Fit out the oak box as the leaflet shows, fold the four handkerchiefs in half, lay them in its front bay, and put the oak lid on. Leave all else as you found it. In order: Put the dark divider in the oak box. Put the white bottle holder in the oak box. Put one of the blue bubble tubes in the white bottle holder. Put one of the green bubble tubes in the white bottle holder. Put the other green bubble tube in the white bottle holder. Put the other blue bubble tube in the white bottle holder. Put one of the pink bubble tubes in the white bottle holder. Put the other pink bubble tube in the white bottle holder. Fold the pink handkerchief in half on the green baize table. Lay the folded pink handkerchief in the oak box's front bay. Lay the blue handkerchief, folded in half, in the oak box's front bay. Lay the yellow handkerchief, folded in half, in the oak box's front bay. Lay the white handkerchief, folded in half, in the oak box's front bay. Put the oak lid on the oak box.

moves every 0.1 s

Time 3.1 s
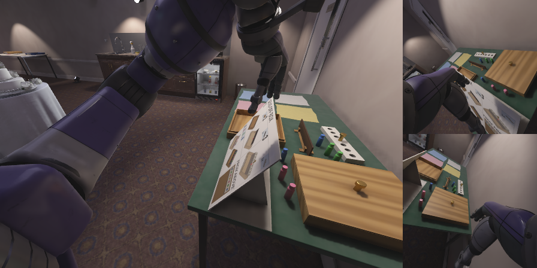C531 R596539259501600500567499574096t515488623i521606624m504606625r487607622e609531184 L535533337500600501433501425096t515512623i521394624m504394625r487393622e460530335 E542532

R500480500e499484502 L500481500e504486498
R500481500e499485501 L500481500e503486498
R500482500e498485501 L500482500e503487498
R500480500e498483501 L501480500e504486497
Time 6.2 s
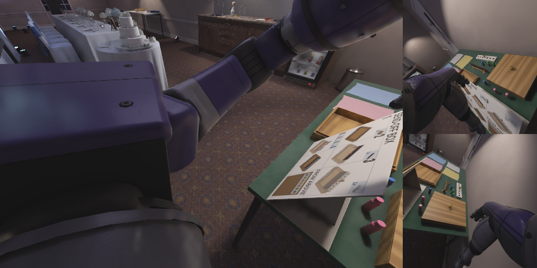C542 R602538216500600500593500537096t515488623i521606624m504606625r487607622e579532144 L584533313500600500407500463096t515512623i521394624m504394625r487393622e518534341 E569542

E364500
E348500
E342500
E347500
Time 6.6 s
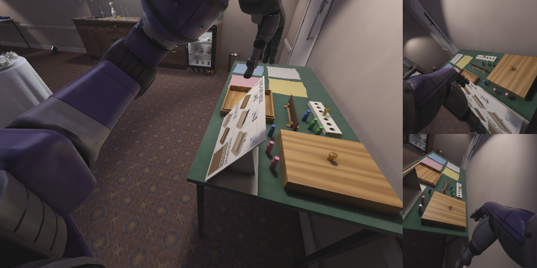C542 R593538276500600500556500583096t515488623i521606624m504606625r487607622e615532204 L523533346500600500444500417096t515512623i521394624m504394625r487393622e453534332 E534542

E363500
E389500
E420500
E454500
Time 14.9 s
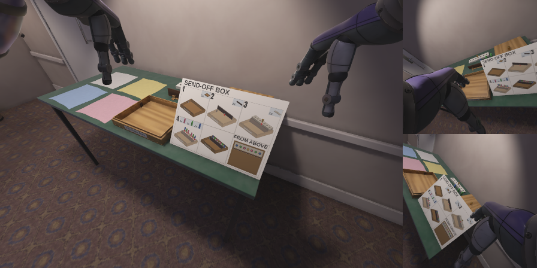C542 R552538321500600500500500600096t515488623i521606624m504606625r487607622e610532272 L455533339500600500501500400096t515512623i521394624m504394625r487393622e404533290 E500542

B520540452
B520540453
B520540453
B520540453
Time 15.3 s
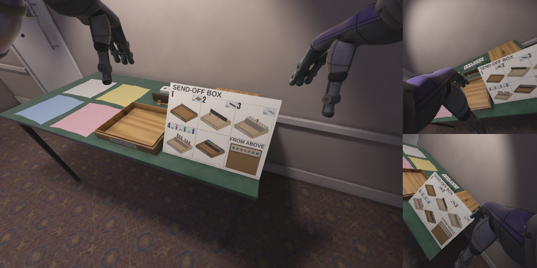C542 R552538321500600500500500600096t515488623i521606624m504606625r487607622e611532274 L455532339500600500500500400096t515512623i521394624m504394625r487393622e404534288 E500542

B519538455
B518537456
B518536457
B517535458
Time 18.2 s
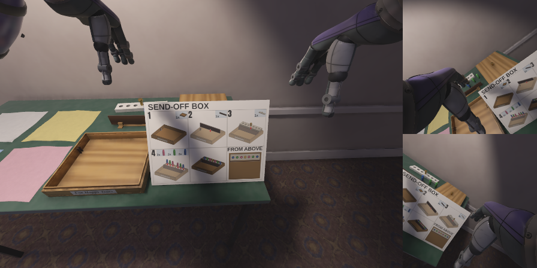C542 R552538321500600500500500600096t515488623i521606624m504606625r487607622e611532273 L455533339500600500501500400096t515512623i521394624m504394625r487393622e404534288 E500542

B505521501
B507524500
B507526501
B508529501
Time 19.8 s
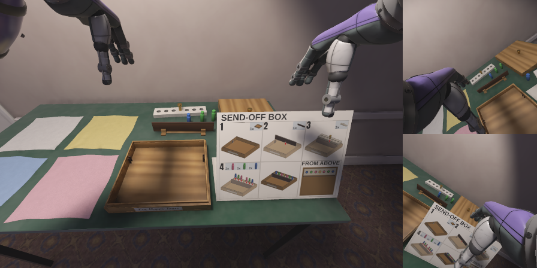C542 R552538321500600500500500600096t515488623i521606624m504606625r487607622e613532273 L455533339500600500500500400096t515512623i521394624m504394625r487393622e407534287 E500542

B510536501
B510535501
B509533501
B508532501
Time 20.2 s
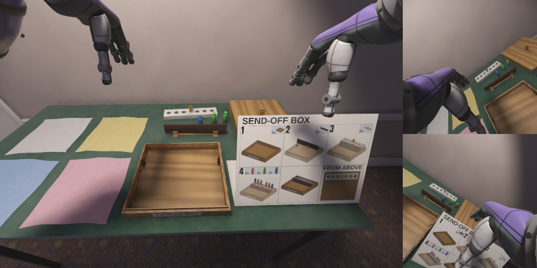C542 R552538321500600500500500600096t515488623i521606624m504606625r487607622e612532273 L455533339500600500501500400096t515512623i521394624m504394625r487393622e406534287 E500542

B507529501
B506525501
B506523501
B506520500
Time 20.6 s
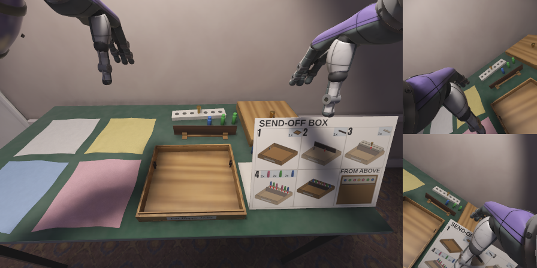C542 R552538321500600500500500600096t515488623i521606624m504606625r487607622e612532273 L455532339500600500500500400096t515512623i521394624m504394625r487393622e405534288 E500542

B505517500
B503513500
B502510501
B502506500
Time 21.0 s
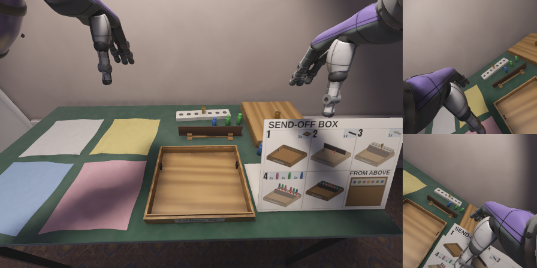C542 R552538321500600500500500600096t515488623i521606624m504606625r487607622e611532273 L455533339500600500500500400096t515512623i521394624m504394625r487393622e405534288 E500542

hold
hold
hold
hold
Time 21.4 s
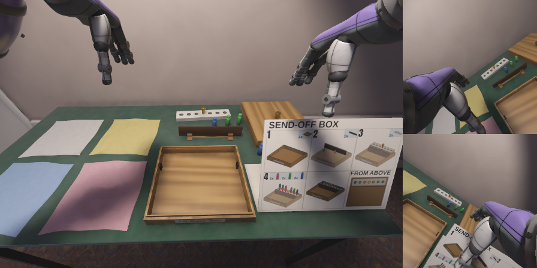C542 R552538321500600500500500600096t515488623i521606624m504606625r487607622e610532274 L455533339500600500501500400096t515512623i521394624m504394625r487393622e404534288 E500542

hold
hold
hold
hold
E500501
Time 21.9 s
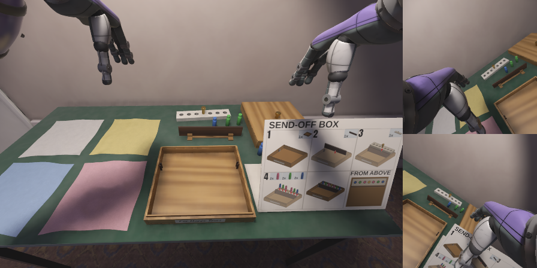C542 R552538321500600500500500600096t515488623i521606624m504606625r487607622e611532273 L455533339500600500500500400096t515512623i521394624m504394625r487393622e404534288 E500542

E500516
E500544
E500575
E500593
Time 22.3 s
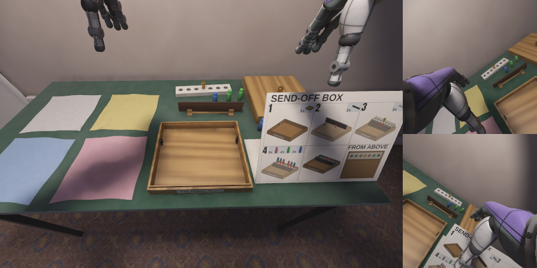C553 R552535323500600500500500600096t515488623i521606624m504606625r487607622e611528275 L455529340500600500500500400096t515512623i521394624m504394625r487393622e404530290 E500553

E500589
E500563
hold
hold
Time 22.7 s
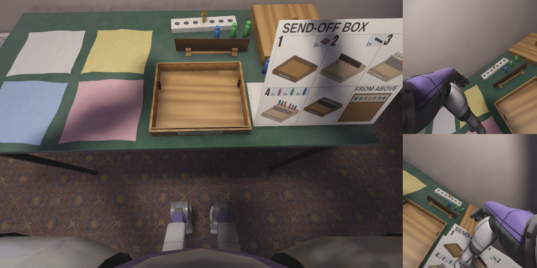C568 R552531326500600500500500600096t515488623i521606624m504606625r487607622e611524278 L455525344500600500500500400096t515512623i521394624m504394625r487393622e405526293 E500568

hold
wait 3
E501500
E514490
E538471
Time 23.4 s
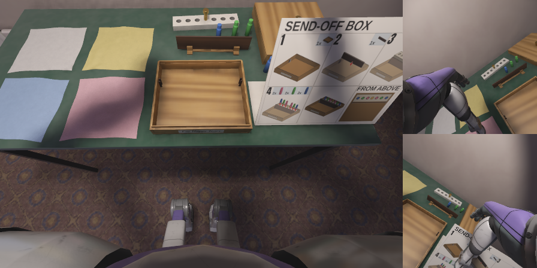C567 R554531325500600500502500600096t515488623i521606624m504606625r487607622e612524275 L458525345500600500498500400096t515512623i521394624m504394625r487393622e406526296 E501568

E562452
E571446
E556458
hold
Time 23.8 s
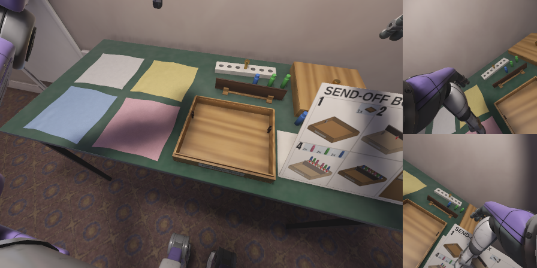C556 R575534305500600500528500596096t515488623i521606624m504606625r487607622e618527243 L487528349500600500472500404096t515512623i521394624m504394625r487393622e424529315 E516556

hold
hold
hold
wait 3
B502498500
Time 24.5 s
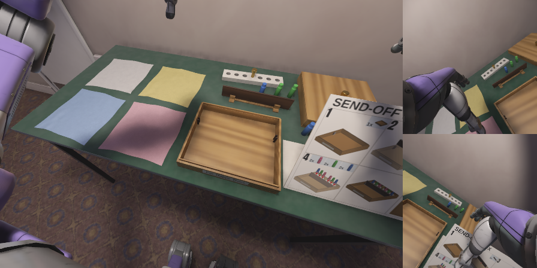C555 R577534303500600500531500595096t515488623i521606624m504606625r487607622e618528239 L490529350500600500469500405096t515512623i521394624m504394625r487393622e427530317 E518555

B508492500
B516485500
B523478500
B528474500
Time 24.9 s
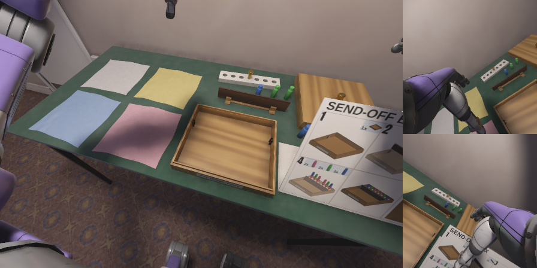C555 R577534303500600500531500595096t515488623i521606624m504606625r487607622e618528239 L490529350501600500469500405096t515512623i521394624m504394625r487393622e427530317 E518555

B533469499
B536466499
B538464500
B537465500
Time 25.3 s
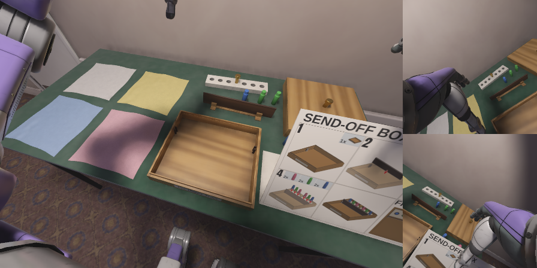C555 R577534303500600500531500595096t515488623i521606624m504606625r487607622e618528239 L490529350500600500469500405096t515512623i521394624m504394625r487393622e427530317 E518555

B535467500
B532470499
B527475500
B520481500
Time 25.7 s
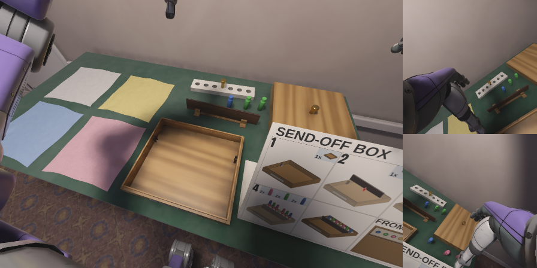C555 R577534303500600500531500595096t515488623i521606624m504606625r487607622e619528240 L490529349500600500469500405096t515512623i521394624m504394625r487393622e428530318 E518555

B513487500
B506494500
hold
hold
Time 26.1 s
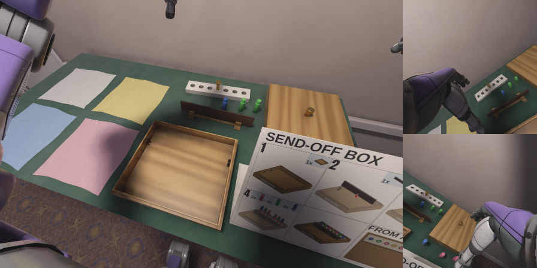C555 R577534303500600500531500595096t515488623i521606624m504606625r487607622e618528239 L490529350500600500469500405096t515512623i521394624m504394625r487393622e426530317 E518555

hold
hold
hold
hold
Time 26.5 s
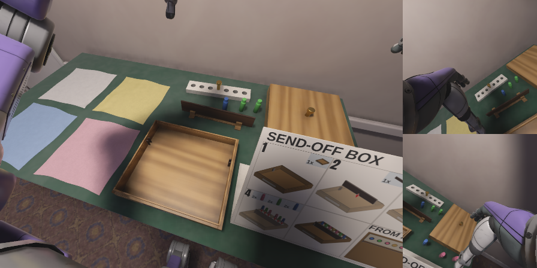C555 R577534303500600500531500595096t515488623i521606624m504606625r487607622e618528239 L490529350500600500469500405096t515512623i521394624m504394625r487393622e427530317 E518555

hold
L502505501t500496501i500504501m500504500r500505500
L504512502t500490501i500510501m500510500r500510500e494502498
L506520503t500489501i500512501m500512500r500512500e492502497
L507524503t500488500i500512500m500512500r500512500e492503497
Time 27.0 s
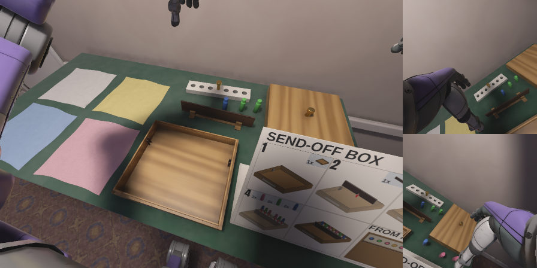C555 R577534303500600500531500595096t515488623i521606624m504606625r487607622e618528239 L492533350500600500469500405084t515503624i521404626m504403625r488403622e425530316 E518555

L510532504t500488500i500511500m500512500r500512500e492506497
L512538505t500488500i500511500m500512500r500512500e495512498
L513541506t500487500i500511500m500512500r500512500
L513542506t500488500i500511500m500512500r500512500
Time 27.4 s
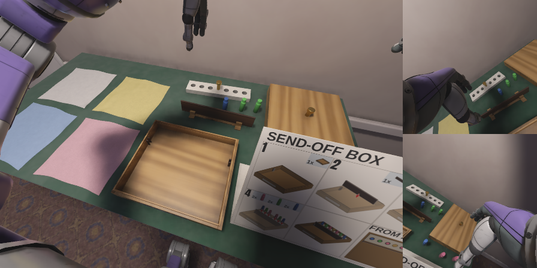C555 R577534303500600500531500595096t515488623i521606624m504606625r487607622e618528239 L496548352500600500469500405055t515489624i521418626m504418625r488418622e423535316 E518555

L514543506t500494500i500506500m500507500r500505500
L514544506t500493499i500505499m500502499r500505500
L514544506t500501500i500503500m500502500r500502500
L514543506500499500500t500497500i500503500m500503500r500503500
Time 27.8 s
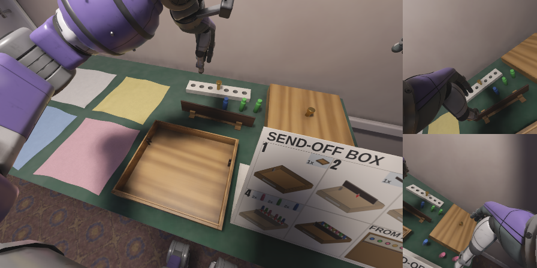C555 R577534303500600500531500595096t515488623i521606624m504606625r487607622e618528239 L502564355500600500469500405040t515480624i521426625m504424625r488425622e425544315 E518555

L513543507t500491499i500506500m500504500
L514543506t500499500i500501500m500501500
L513543506t500495499i500503499m500502499
L513542506t500503500i500498500m500500501
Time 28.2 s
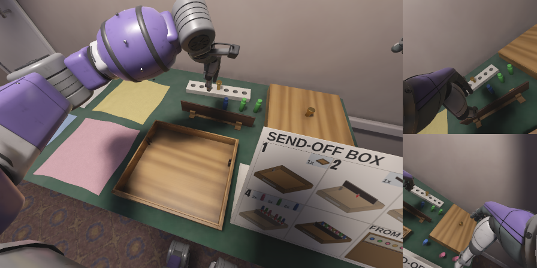C555 R577534303500600500531500595096t515488623i521606624m504606625r487607622e618528239 L508585358500600499470499405033t515477624i521430625m504428625r488427622e429553314 E518555

L512539506
L512536505t500503501m500499501
L509529504
L507522503
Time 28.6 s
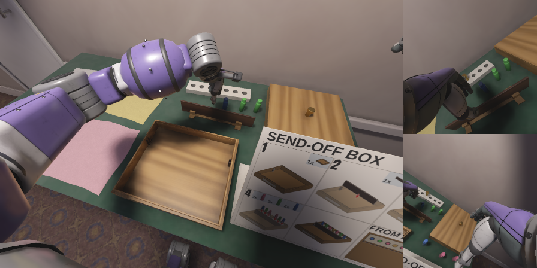C555 R577534303500600500531500595096t515488623i521606624m504606625r487607622e618528239 L513600360500600499470499405036t515479624i521428625m504427626r488427622e434560313 E518555

L504516502
L503510501
hold
L501501500
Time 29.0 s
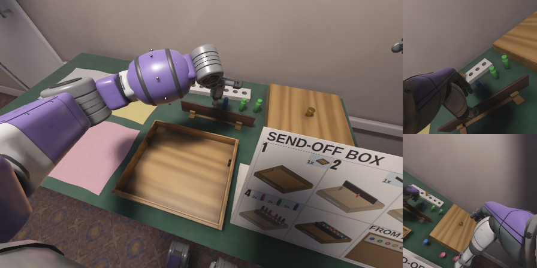C555 R577534303500600500531500595096t515488623i521606624m504606625r487607622e618528239 L514604360500600500470500405036t515479625i521428625m504427626r488427622e435562312 E518555

L500500500
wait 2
L500500500
L500503500t500494500i500504500m500506499r500505500
L500509500
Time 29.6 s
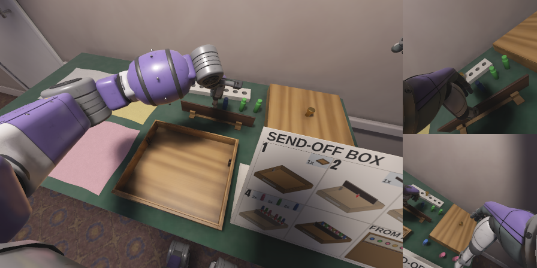C555 R577534303500600500531500595096t515488623i521606624m504606625r487607622e618528239 L514605360500600500470500405034t515478625i521429625m504428626r488428622e435563312 E518555

L500514500i500504500r500505500
L501517501t500496499m500501500e500504498
L500519501t500491498i500505499m500502500e500504498
L500520500501501500500t500499500i500501500m500500501
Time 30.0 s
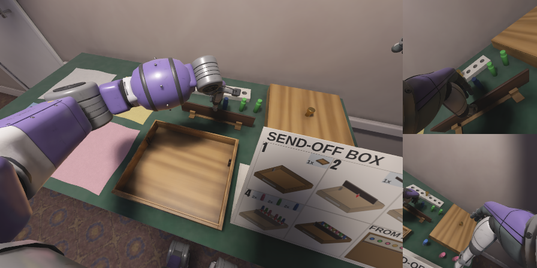C555 R577534303500600500531500595096t515488623i521606624m504606625r487607622e618528239 L514612361500600500470500405022t515470624i521434625m504433625r488433622e435565311 E518555

L500518500t500496499i500502499m500501499
L500513500t500505501i500499501m499500500
L500508500m499500500
Lm500500501
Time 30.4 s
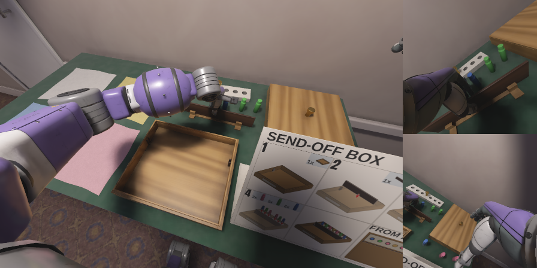C555 R577534303500600500531500595096t515488623i521606624m504606625r487607622e618528239 L514617361500600500469500405022t515471624i521434625m503434625r488433622e435567310 E518555

L500501500
hold
hold
Lt500495500i500506500m500506500r500505500
hold
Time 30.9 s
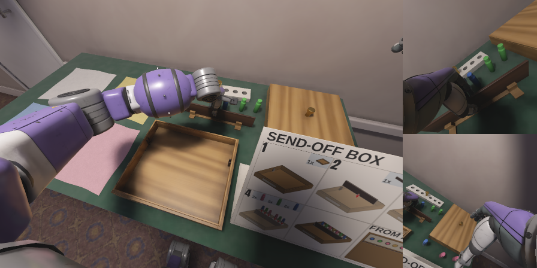C555 R577534303500600500531500595096t515488623i521606624m504606625r487607622e618528239 L514618361500600500469500405018t515470624i521437626m504437626r488435622e435567310 E518555

Lt500495500i500507500m500506500r500505500
Lt500496500i500507499m500506499r500505500
Lt500496500i500507499m500506499r500505500
Lt500496500i500506500m500506500r500505500
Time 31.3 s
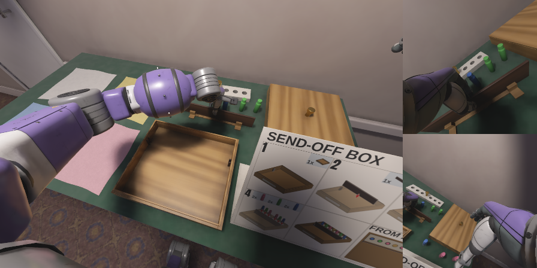C555 R577534303500600500531500595096t515488623i521606624m504606625r487607622e618528239 L514618361500600500469500405005t515465624i521445625m504444625r488442622e435567310 E518555

Lt500496500i500504500m500505500r500505500
Lt499500500i500499500m500505500r500505500
Lt500493498i500503498m500501499r500507500
Lt501487495i499507497m500501498
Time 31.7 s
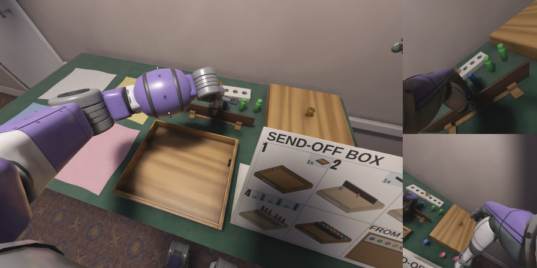C555 R577534303500600500531500595096t515488623i521606624m504606625r487607622e618528239 L514618361500600501469501405003t515465625i521447625m504447626r487447622e435567310 E518555

Lt502482493i499510496m501503497r500503499
Lr501504498
Lm500504498r501504498
Li500510496
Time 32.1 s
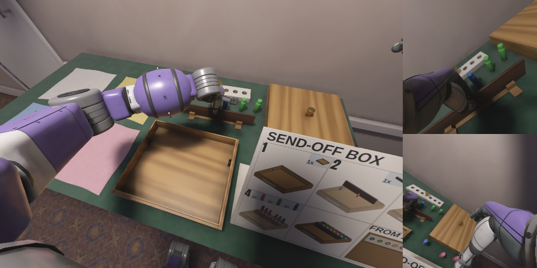C555 R577534303500600500531500595096t515488623i521606624m504606625r487607622e618528239 L514618361500600500469500405001t516463624i521447625m504447624r488448622e435567310 E518555

hold
hold
L500494500
L500489500
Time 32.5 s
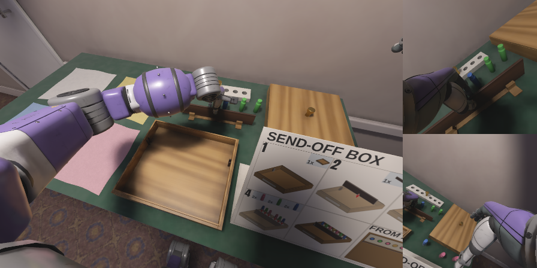C555 R577534303500600500531500595096t515488623i521606624m504606625r487607622e618528239 L514616361500600501469501405001t516463624i522447625m504447624r488449622e435567310 E518555

L500486500
L500486500
L500485501
L500484501
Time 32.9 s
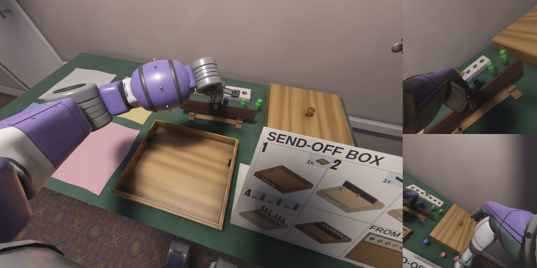C555 R577534303500600500531500595096t515488623i521606624m504606625r487607622e618528239 L514610361500600501469501405001t516463624i522447625m504447624r488449622e435565311 E518555

L500480500
L499477498
L495477492
L490483484e487491500
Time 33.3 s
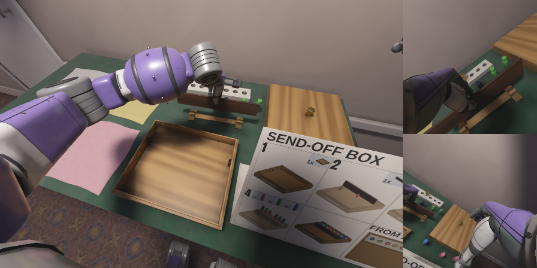C555 R577534303500600500531500595096t515488623i521606624m504606625r487607622e618528239 L513601358500600501469501405001t516463624i522447625m504447624r488449622e434562312 E518555

L483491474t500484494m501502499
L478497466499499501500
L475501462
L474501460
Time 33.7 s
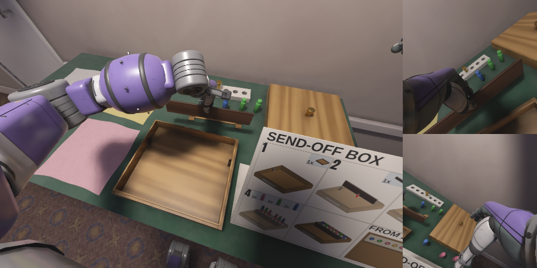C555 R577534303500600500531500595096t515488623i521606624m504606625r487607622e618528239 L504600344500600500470500405001t516463624i522447625m504447624r488449622e423561309 E518555

L474502460e471498486
L474502459499499500500e471496485
L474501460e473496485
L476501463e475497485
